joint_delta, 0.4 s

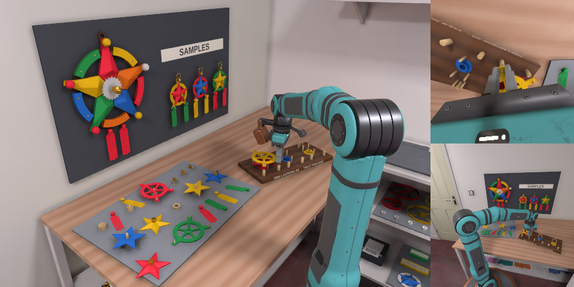R joints 61 -7 116 0 71 -60, 309 -443 74, 0 0 -100, 2 100 0, 13. Camera 85 719 708, 36 -82 -44, -92 -39 -1

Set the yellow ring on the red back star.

R500504511500484500496
